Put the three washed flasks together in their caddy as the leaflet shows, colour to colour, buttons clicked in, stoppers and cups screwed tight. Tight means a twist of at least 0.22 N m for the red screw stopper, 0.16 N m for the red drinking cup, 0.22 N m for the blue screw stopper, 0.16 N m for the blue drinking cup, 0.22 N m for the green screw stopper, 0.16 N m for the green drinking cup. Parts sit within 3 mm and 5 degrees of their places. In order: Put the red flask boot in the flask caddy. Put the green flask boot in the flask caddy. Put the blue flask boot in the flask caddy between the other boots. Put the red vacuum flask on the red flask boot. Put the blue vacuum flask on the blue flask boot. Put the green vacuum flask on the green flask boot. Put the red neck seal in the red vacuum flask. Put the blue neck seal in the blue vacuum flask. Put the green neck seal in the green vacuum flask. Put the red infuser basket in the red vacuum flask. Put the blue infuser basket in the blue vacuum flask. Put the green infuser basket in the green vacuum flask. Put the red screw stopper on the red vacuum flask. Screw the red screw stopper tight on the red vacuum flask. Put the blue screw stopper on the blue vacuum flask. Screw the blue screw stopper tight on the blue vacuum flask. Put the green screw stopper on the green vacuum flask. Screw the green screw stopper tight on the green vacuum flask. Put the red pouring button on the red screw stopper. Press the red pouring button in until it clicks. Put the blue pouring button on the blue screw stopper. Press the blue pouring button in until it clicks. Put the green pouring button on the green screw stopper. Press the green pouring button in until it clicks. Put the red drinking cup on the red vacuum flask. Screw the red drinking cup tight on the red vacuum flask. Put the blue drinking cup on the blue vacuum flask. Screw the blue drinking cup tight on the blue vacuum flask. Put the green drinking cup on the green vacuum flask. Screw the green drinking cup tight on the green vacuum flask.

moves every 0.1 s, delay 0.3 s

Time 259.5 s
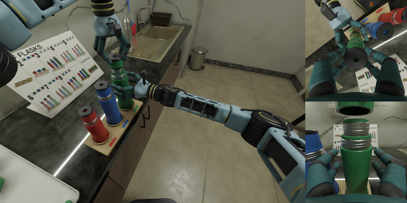C547 R467586358408500539539500592081t519451631i519549631m481548631r481451631e582580296 L466556358500600500418500443037t519526630i519473630m481472630r481527630e430521293

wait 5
Rt500505500i500494500m500494500r500504500 L499500500
R500500499 L499500501
Rt500505500i500494500r500504500 L499503501500497500500
Rt500505500i500494500m500494500r500504500 L499507500500494500500
Rt500505500i500494500m500494500r500504500 L499510499500492500500
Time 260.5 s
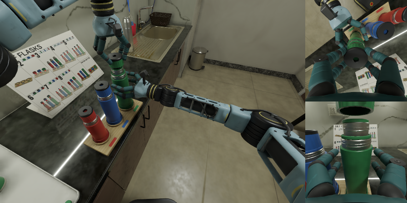C547 R467586358408500539539500592073t519455631i519544631m481544631r481454631e582580296 L466556358500600500418500443037t519526630i519473630m481472630r481527631e430522293

R500499499t500505500i500494500r500504500 L500510498500492500500
Rt500505500i500494500m500495500r500504500 L500510498500492499500
Rt500499500i500500501m500500501r500504500 L500510498500492499500
Rt500499500r500505500 L500509498
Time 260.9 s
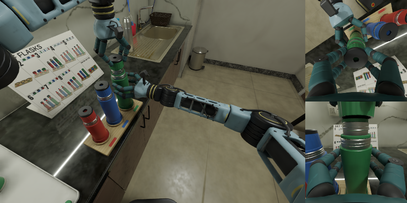C547 R467586358408500539539500592064t519459631i519540631m481540631r481458631e582580296 L465560359500600500423500436037t519526630i519473630m481472630r481527630e429523293

Rt500504500i500493500m500493500r500505500 L500507498500501500500
Rt500515499i500478497m500478497r500520498 L500504498500523500500
Rt500524496i500464491m500464491r500533492 L500502499500547500500
Rt500526494i500461488m500461488r500538489 L500502499500563500500
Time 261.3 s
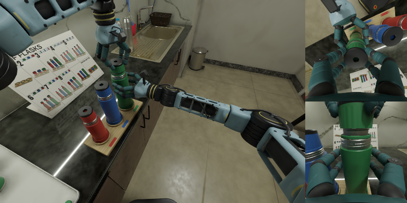C547 R467586358408500539539500592064t519460631i519540631m481540631r481460631e582580296 L465563358500600500425500434037t519526630i519473630m481472630r481527630e427524293

R500500499500500501500 L500502499500569500500
Ri500461488 L500502499500570500500
L500501499500570500500
L500501499500570500500
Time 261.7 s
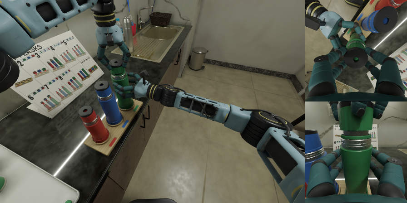C547 R467586358408500539539500592060t519462631i519538631m481538631r481462631e582580296 L465563359500600500400500503037t519526630i519473630m481472630r481527630e427525294

L500501499501570500500
L500501499501570500500
L500501499501570500500
L500502499500570501500
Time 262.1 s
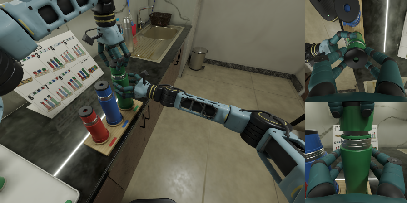C547 R467586358408500539539500592060t519462631i519538631m481538631r481462631e582581296 L465563359500600500429500571037t519526630i519473630m481472630r481527630e427527295

L500502498500570500500
L500501498500570500500
L500501498500570500500
L500501499501570500500
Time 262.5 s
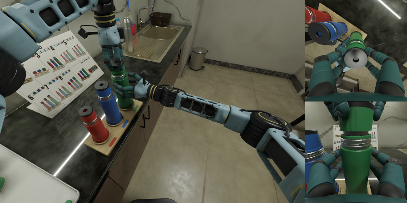C547 R467586358408500539539500592060t519462631i519538631m481538631r481462631e582581296 L465563359500600500508500600037t519526630i519473630m481472630r481527631e427529296

L500501499501570500500
L500501499500570500500
L500501499500570500500e502501500
L500501499500570500500
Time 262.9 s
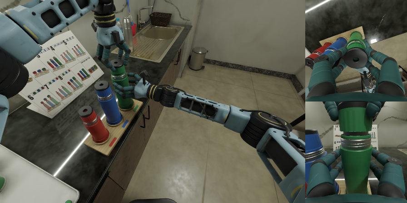C547 R467586358408500539539500592060t519462631i519538631m481538631r481462631e582581296 L465563359500600500581500558037t519526630i519473630m481472630r481527631e426530296

L500501498501571500500
L499502498501571500500
L499501498500570500500
L499501499500570500500
